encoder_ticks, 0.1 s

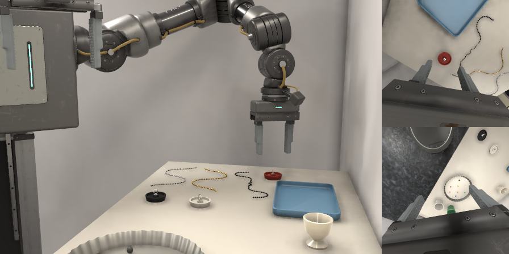R joints 140 -10 -113 84 -62 52 -172, 453 61 298, 0 0 -100, 0 100 0, 110. L joints -6 113 -15 111 -62 14 94, 333 600 77, 0 0 -100, -33 -94 0, 63. Torso joints 638. Camera 1077 -75 298, -85 50 -17, 51 86 -1
3641,1931,767,3004,1347,2641,88,110,1976,3332,1882,3315,1342,2204,3113,63,638

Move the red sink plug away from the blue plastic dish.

3641,1930,767,3003,1347,2641,88,110,1969,3324,1878,3309,1347,2196,3101,63,638
